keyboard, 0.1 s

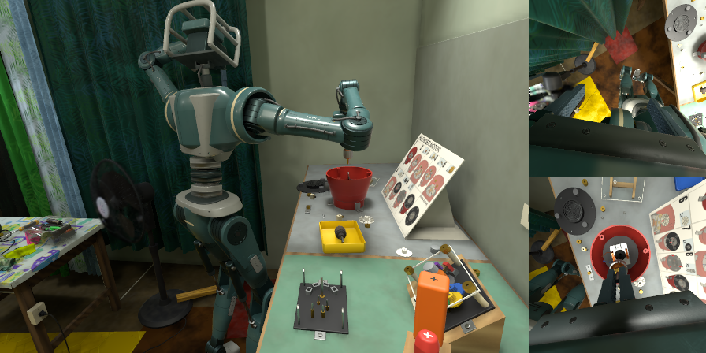R 308 268 1206, 4 98 21, 98 0 -21, 8. L -223 19 1487, 0 100 0, 69 0 -72, 110. Base. Camera 541, -2 30 95, 100 8 0

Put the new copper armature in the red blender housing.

R> x8 B 3 3 0.0
